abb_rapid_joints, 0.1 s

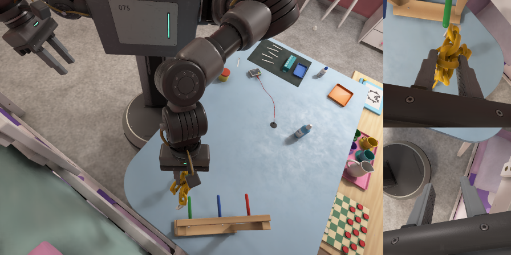R joints -11 139 44 135 -33 37 -73, 368 -194 360, 16 37 -91, 99 -12 12, 36. L joints 126 6 -126 80 -63 21 -22, 655 127 254, 33 6 -94, -6 -99 -9, 28. Torso joints 630. Base. Camera 774 89 793, -45 10 -89, 4 99 9
T_ROB_R: MoveAbsJ [-11.5,139.1,43.5,134.6,-33.3,37.4,-72.5], vmax, fine, tool0;
T_ROB_R: g_MoveTo 36.2;
T_ROB_L: MoveAbsJ [125.9,5.8,-126.0,79.6,-62.6,21.2,-21.7], vmax, fine, tool0;
T_ROB_L: g_MoveTo 27.5;
Set_torso [630.3];
Set_base [0.0,0.0,0.0];

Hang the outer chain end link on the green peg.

T_ROB_L: MoveAbsJ [125.8,5.2,-126.6,78.1,-62.9,22.4,-22.8], vmax, fine, tool0;
T_ROB_L: g_MoveTo 0.0;
